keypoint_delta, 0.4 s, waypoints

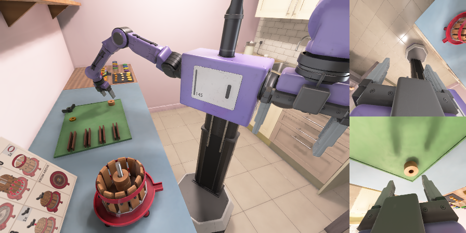R -471 520 1038, 15 93 34, -92 1 39, 74. L 223 200 236, 0 100 0, -81 0 58, 94. Base. Camera 1468, 1 56 83, 100 -2 0

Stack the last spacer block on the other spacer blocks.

R494513512498501500499499503 L500500500 B500500500
